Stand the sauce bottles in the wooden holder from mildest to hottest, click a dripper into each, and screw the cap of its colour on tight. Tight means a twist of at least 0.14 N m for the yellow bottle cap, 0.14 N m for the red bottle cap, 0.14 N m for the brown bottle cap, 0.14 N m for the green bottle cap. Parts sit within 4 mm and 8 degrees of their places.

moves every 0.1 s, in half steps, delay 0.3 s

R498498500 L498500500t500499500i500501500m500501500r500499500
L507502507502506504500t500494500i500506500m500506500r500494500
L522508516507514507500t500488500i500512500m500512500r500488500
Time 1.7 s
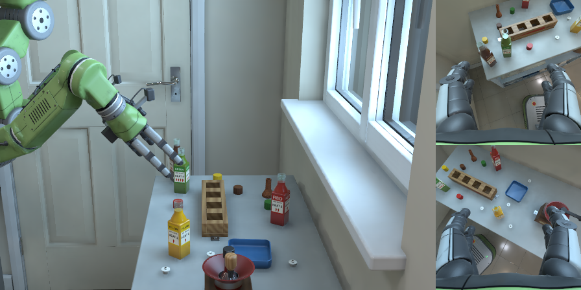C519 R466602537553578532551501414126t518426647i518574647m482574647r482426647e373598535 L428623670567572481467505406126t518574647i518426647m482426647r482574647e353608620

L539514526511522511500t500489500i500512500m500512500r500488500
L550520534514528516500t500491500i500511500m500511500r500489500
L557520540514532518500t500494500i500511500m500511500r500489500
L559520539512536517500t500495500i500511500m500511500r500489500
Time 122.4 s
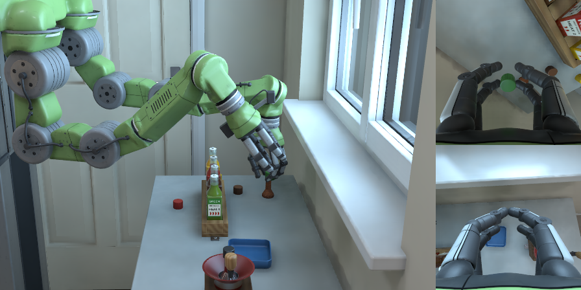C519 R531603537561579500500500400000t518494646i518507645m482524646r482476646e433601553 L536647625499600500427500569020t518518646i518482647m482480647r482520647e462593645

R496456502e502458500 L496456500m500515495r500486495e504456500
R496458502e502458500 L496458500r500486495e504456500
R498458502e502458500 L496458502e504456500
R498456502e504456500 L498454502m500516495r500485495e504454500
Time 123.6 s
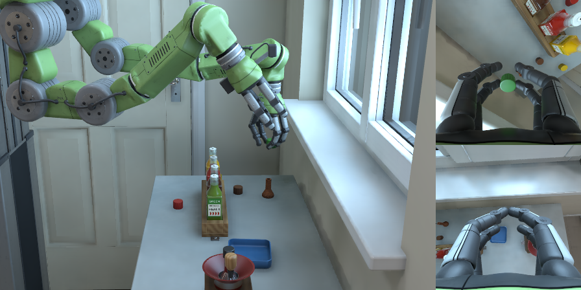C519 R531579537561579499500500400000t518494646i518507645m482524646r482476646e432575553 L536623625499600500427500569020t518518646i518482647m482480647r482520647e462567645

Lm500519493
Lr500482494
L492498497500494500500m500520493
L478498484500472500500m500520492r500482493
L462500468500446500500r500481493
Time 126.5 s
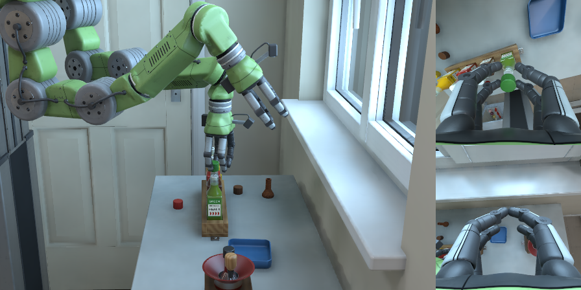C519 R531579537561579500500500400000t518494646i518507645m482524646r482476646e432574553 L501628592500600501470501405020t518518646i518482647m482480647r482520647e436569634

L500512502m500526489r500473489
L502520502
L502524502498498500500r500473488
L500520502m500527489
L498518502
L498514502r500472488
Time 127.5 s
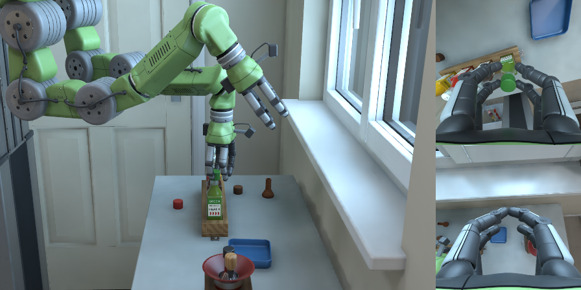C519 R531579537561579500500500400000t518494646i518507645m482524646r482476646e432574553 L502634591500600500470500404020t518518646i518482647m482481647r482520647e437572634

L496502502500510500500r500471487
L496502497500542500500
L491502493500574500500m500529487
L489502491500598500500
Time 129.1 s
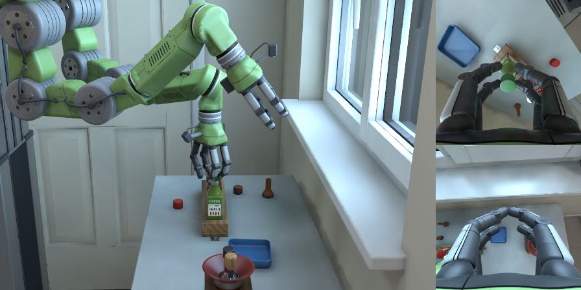C519 R531579537561579500500500400000t518494646i518507645m482524646r482476646e432574553 L494635590500600500442500582020t518518646i518482647m482480647r482519647e432581635

L500502520500616500500r500468485
L504502518500616502500
L508502515502614502500m500532485
L510502513502616500500
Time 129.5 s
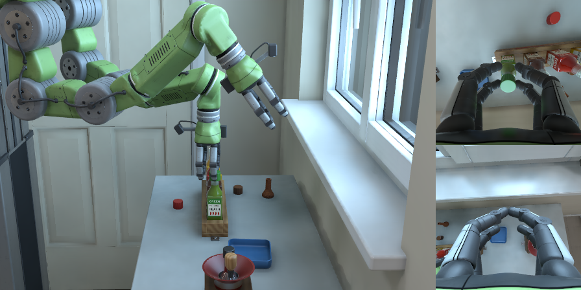C519 R531579537561579500500500400000t518494646i518507645m482524646r482476646e432574553 L493635594501600499521500598020t518518646i518482647m482481647r482519647e430585637

L511502511500616500500
L513502509500616500500r500467485
L515502504500616500500
L514502500500616500500m500533484
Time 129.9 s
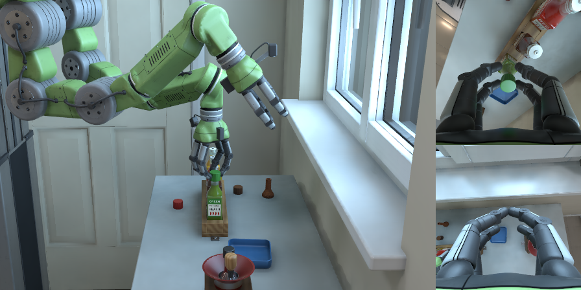C519 R531579537561579500500500400000t518494646i518507645m482524646r482476646e432574553 L495635596500600500581500559020t518518646i518482647m482481647r482519647e432588637

L514502498500616500500
L511502495500616500500r500467484
L509502491500612498500
L507502491500600498500
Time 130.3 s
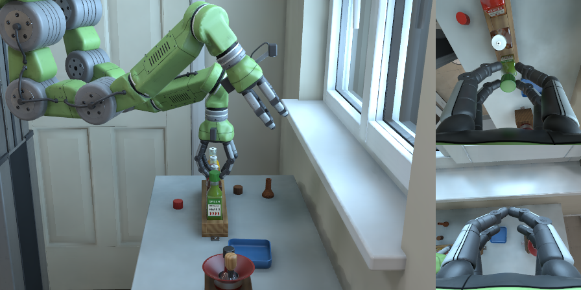C519 R531579537561579500500500400000t518494646i518507645m482524646r482476646e432574553 L499635597500600500595500470020t518518646i518482647m482481647r482519647e435590637

L503502492500582500500r500466484
L500502496500548500500
Lm500534484
Lm500534483
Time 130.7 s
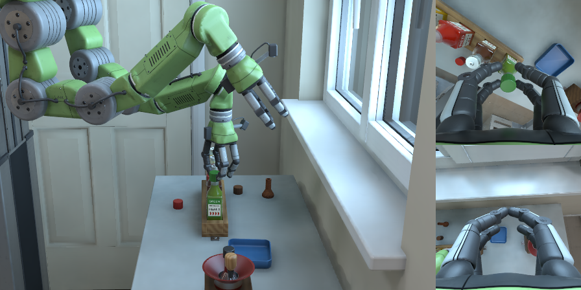C519 R531579537561579500500500400000t518494646i518507645m482524646r482476646e432574553 L502635595500600500549500413020t518518646i518482647m482481647r482519647e438592635

hold
Lt500512501i500489500m500504498r500495498
Lm500488500r500512500
Lt500509500m500489499r500511499
L496500502m500488499r500511499
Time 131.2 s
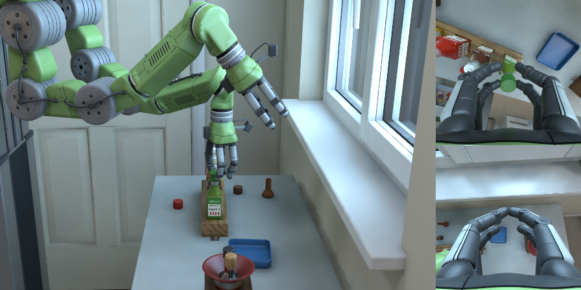C519 R531579537561579500500500400000t518494646i518507645m482524646r482476646e432574553 L502635594500600500537500407020t518518646i518482647m482481647r482519647e438592634

Lm500493500r500507500
Lm500499501r500501501
Lm500502501
Lr500497500
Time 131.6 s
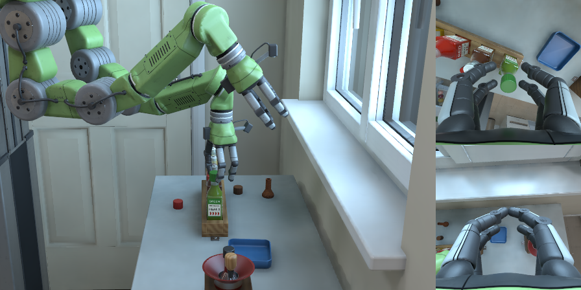C519 R531579537561579500500500400000t518494646i518507645m482524646r482476646e432574553 L502636594500600500537500407042t518529647i518471647m482470646r482529646e438592634

Lm500502500
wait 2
L495498507500464500500
L491498511500426500500
L488498514500400500500
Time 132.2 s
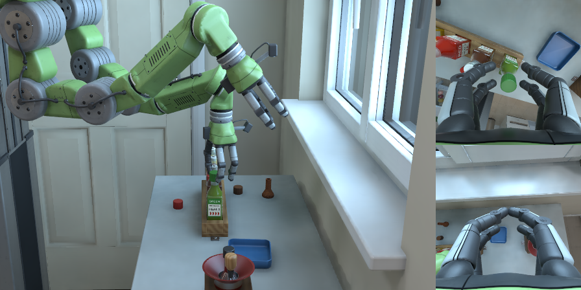C519 R531579537561579500500500400000t518494646i518507645m482524646r482476646e432574553 L502635594500600500537500407042t518529647i518471647m482470647r482530646e438592634

L485498512500390500500
L483498510500384500500
L483500508500382500500
L482500502500382500500
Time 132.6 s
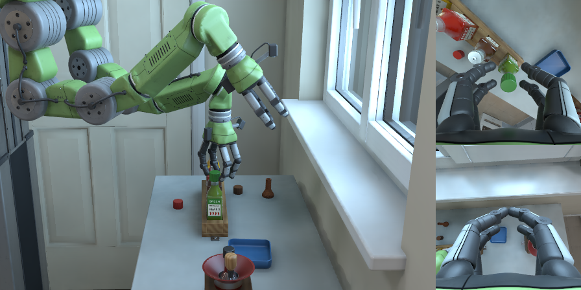C519 R531579537561579500500500400000t518494646i518507645m482524646r482476646e432574553 L500635596500600500573500432042t518529647i518471647m482470647r482530646e436591636

L482498500500382500500
L481498494500382502500
L483498492500382502500e494488499
L485498490500382500500
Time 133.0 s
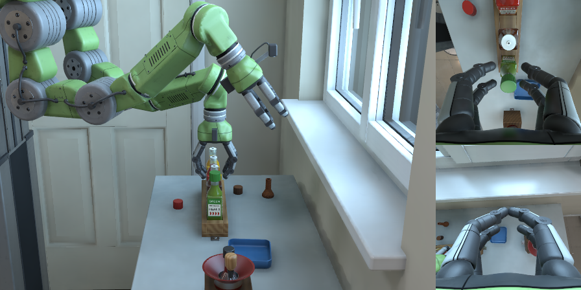C519 R531579537561579500500500400000t518494646i518507645m482524646r482476646e432574553 L497635597500600500599500510042t518529647i518471647m482470647r482530646e433589637

L489500489500382500500
L492498487500382500500
L496498484500380500500
L500498484500382500500
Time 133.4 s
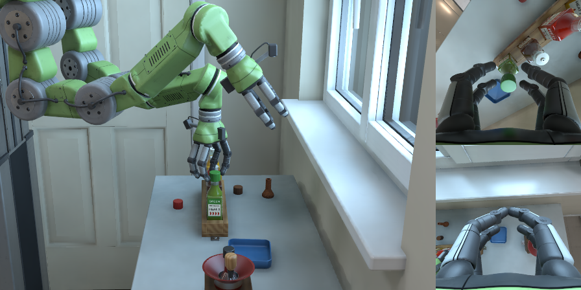C519 R531579537561579500500500400000t518494646i518507645m482524646r482476646e432574553 L494635595500600500557500582042t518529647i518471647m482470647r482530646e431586638

L502498486500382500500
L507498487498382500500
L509498489500382498500e513484490
L513498490500382498500
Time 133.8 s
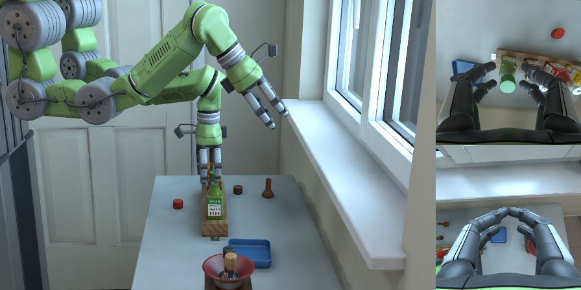C519 R531579537561579500500500400000t518494646i518507645m482524646r482476646e432574553 L493635592500600501475499597042t518529647i518471647m482470647r482530646e431581636

L513498494500382500500
L514498500498382500500
L514498502500382498500
L515496506500380498500e514484496
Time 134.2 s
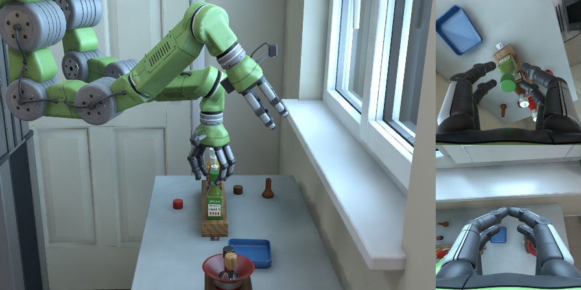C519 R531579537561579500500500400000t518494646i518507645m482524646r482476646e432574553 L495635589500600501416500554042t518529647i518471647m482470647r482530646e433577634

L513498510500380500500e512494501
L512498513500382500500e510498503
L510500515500384498500e506502503
L506498515500396498500e503500506
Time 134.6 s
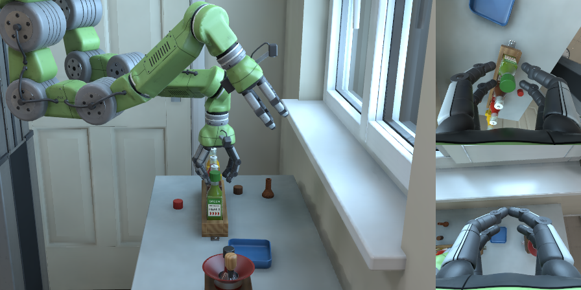C519 R531579537561579500500500400000t518494646i518507645m482524646r482476646e432574553 L499635589500600500408500460042t518529647i518471647m482470647r482530646e436572633

L502498516500410500500e503498506
L499498510500446500500
L498500504500480500500
hold
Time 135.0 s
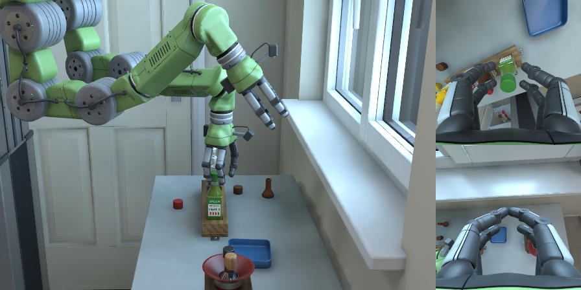C519 R531579537561579500500500400000t518494646i518507645m482524646r482476646e432574553 L502635591500600500466500406042t518529647i518471647m482470647r482530646e437572634

hold
Lm500509500r500490500
Lm500512500r500488501
Lm500512500r500488500
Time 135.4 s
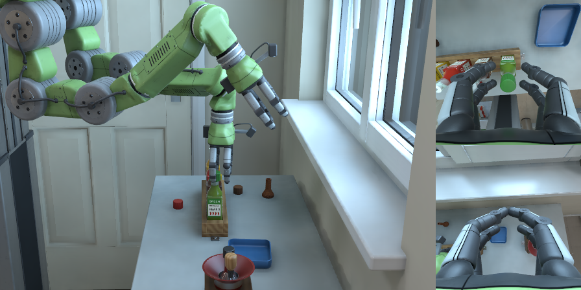C519 R531579537561579500500500400000t518494646i518507645m482524646r482476646e432574553 L502635592500600500490500400042t518529647i518471647m482470647r482530646e437571634

Lm500513499r500487499
Lm500514498r500486498
Lm500515497r500486497
Lr500486496
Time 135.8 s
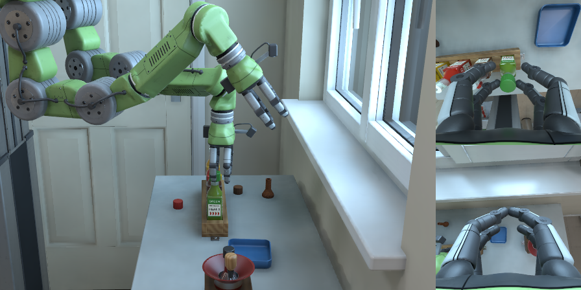C519 R531579537561579500500500400000t518494646i518507645m482524646r482476646e432574553 L502635592500600500490500401042t518529647i518471647m482479648r482520648e437571634

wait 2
L496500498500536500500
L495500493500574500500
L491502489500600498500
L488500487500612498500
L485500490500618500500
